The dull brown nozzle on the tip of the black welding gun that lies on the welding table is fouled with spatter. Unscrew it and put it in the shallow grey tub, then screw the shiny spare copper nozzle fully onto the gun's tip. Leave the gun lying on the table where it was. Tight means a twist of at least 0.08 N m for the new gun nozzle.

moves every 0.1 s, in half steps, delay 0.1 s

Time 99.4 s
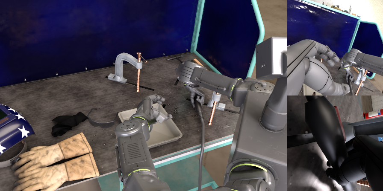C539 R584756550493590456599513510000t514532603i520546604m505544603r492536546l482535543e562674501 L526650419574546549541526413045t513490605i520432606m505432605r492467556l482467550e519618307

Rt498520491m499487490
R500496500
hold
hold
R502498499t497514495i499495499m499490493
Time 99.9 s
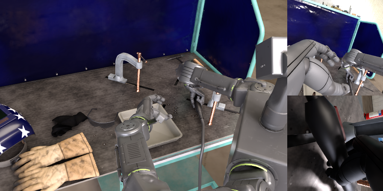C539 R584756550492589456599513510000t514532603i520546604m505544603r492536546l482535543e562674501 L526650419574546549541526413045t513490605i520432606m505432605r492467556l482467550e519618307

Rt497510497i499496499m499493495
Rt497508497i499497499m499495496
Rt498508498m499497498
Rt498507498i499497499m500499498
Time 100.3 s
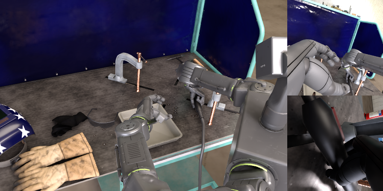C539 R584757550492590456599513511003t514530603i521547605m505544603r492536546l482535543e562674501 L526650419574546549541526413045t513490605i520432606m505432605r492467556l482467550e519618307

Rt498506498
R502496499t498506498i499497499m500499498
R502496499502500499500t498505498m500499499
Ri499497499
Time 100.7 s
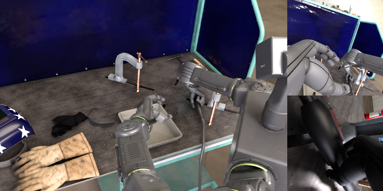C539 R584757550492590456599513511005t513530604i520547605m505546603r492536546l482535543e562674501 L526650419574546549541526413045t513490605i520432606m505432605r492467556l482467550e519618307

Rt499504499
hold
R502498499500502500500t499502500i500499500m500499500
R502496499502502499500t500501500i501500500m499500500
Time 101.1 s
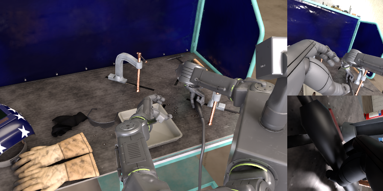C539 R584757550493590457599513511006t513529604i520547605m505546604r492536546l482535543e562674501 L526650419574546549541526413045t513490605i520432606m505432605r492467556l482467550e519618307

R501494497504504500500t500500499i500501500m500501500
R501492497506504500500t500500499i500502500m500502499
R501492497506504500500t500499499i500503500m500502499
R503492497506504500500t500498500i500503500m500502499
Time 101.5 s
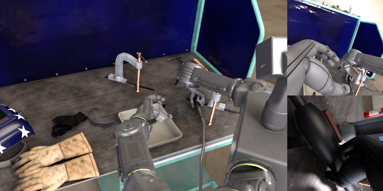C539 R584757550492591459599513509010t513526604i520549605m505549604r492536547l482535543e561674501 L526650419574546549541526413045t513490605i520432606m505432605r492467556l482467550e519618307

R501492497506504500500t500491501i501511501m500510500r500500501l500500501
Rt499483501i501518500m501517500r500498505l500498505
R501494497504502500500t499476499i500522499m501520498r500499504l500499503
R501496497503502501500t500485500i498518499m501517498r500499505
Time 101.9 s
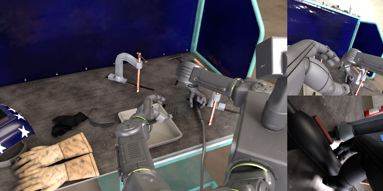C539 R584756550491592462599513507039t513514605i521564605m505565605r492535550l481533546e560673500 L526650419574546549541526413045t513490605i520432606m505432605r492467556l482467550e519618307

R501496497t500497500i499505500m500507500r500499504l501500501
R501490497502502499500i499498501m500498501r500499504
R500480496502502499500t500504500m500495501r500500502
R498466494i500498500r500500501l500500501e488472496
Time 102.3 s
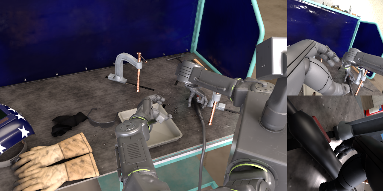C539 R584755550491592463599513506056t512506605i520573605m506574605r492534555l482533547e559672500 L526651419574546549541526413045t513490605i520432606m505432605r492467556l482467550e519618307

R493452494504502500500l500500501e482460492
R487440494504504500500l500500501e480450486
R475430490506504498500l500500501e472448477
R459426488507502495500l500500501
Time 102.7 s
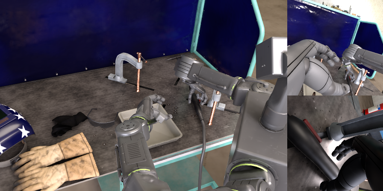C539 R583748550490593465599513505052t513507604i520572605m506572605r492534555l482533548e557666498 L526650419574546549541526413045t513490605i520432606m505432605r492467556l482467550e519618307

R441426486509500495500l500500501
R426426485510498492500
R421432485510498492500
R428440485510496492500e468476455
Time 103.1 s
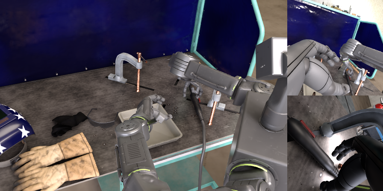C539 R573736548493595470599509505052t513507604i520572605m506572605r492534555l482533549e551659492 L526650419574546549541526413045t513490605i520432606m505432605r492467556l482467550e519618307

R441452486509498495500e477478468
R460466490505498496500
R476478494
hold
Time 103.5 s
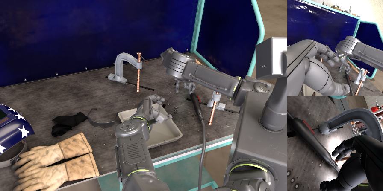C539 R564729546496597474600506507052t513507604i520572605m506572605r492534555l482533549e546655486 L526650418574546549541526413045t513490605i520432606m505432605r492467556l482467550e519618307

hold
hold
hold
hold
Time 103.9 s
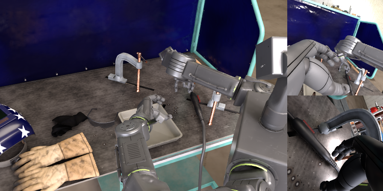C539 R563728546497596474600505507052t513507604i520572605m506572605r492534555l482533549e546654485 L526650419574546549541526413045t513490605i520432606m505432605r492467556l482467550e519618307

hold
R502498499
hold
hold
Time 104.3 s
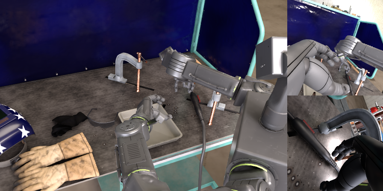C539 R563728546497596474600505507052t513507604i520572605m506572605r492534555l482533549e546654485 L526650419574546549541526413045t513490605i520432606m505432605r492467556l482467550e519618307

hold
hold
hold
hold
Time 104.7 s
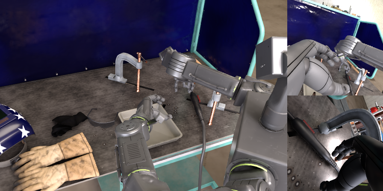C539 R563728546497596474600505507052t513507604i520572605m506572605r492534555l482533549e546654485 L526650419574546549541526413045t513490605i520432606m505432605r492467556l482467550e519618307

done
